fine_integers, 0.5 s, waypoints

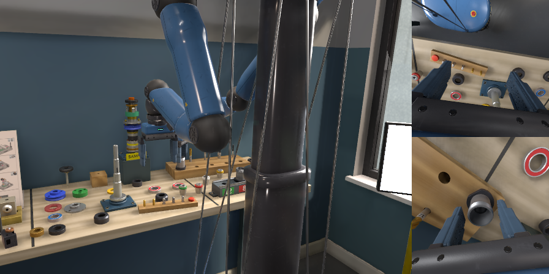R 569 -11 94, 0 0 -100, -67 74 0, 56. L 202 225 222, 0 0 -100, 0 100 0, 94. Base. Camera -770 557 548, 86 -45 -24, -46 -89 2
56899,-1062,9371,11284,-29312,-73,5573,20221,22499,22203,1,-31413,-1,9400,0,0,0

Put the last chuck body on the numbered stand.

56850,-1000,7499,11285,-29322,6,1573,20211,22488,22206,0,-31413,-1,9400,12,15,1
